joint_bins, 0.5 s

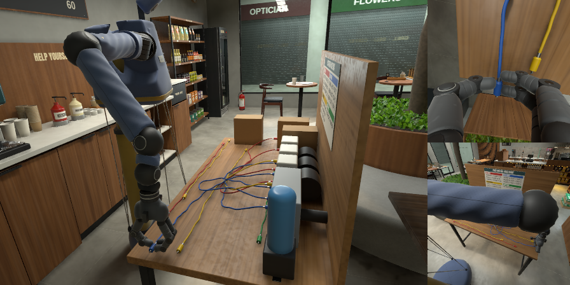R joints 69 94 -116 69 -46 12 80, 291 -1058 34, -3 -7 -100, 99 -16 -2, 7, tips 0 -16 157, 15 12 160, -15 15 160. Torso joints 915. Base. Camera 543 -1743 637, -5 94 -34, 100 4 -5

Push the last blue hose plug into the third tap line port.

132 138 146 137 109 121 113 0 128 128 128 128 128 128 128 128 128 128 128 128 128
